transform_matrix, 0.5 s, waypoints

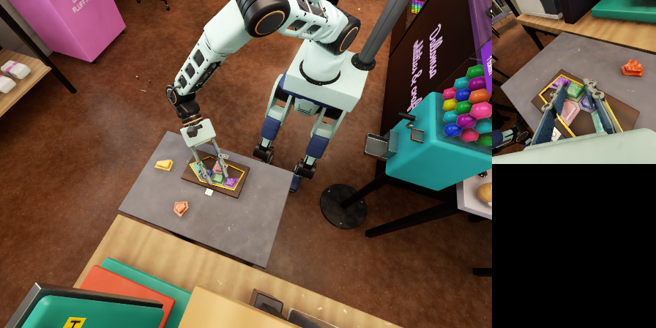R 516 -178 43, 47 62 -63, 80 -60 0, 43. Base. Camera 757 26 745, -41 -17 -90, -42 91 2
matrix: 0.382 0.799 0.465 0.516 0.502 -0.602 0.621 -0.178 0.776 -0.004 -0.630 0.043; gripper: 0.043
base: 0.000 0.000 0.000

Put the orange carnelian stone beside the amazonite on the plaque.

matrix: 0.378 0.803 0.461 0.532 0.510 -0.596 0.620 -0.185 0.773 0.001 -0.635 0.072; gripper: 0.050
base: -0.001 0.000 0.000
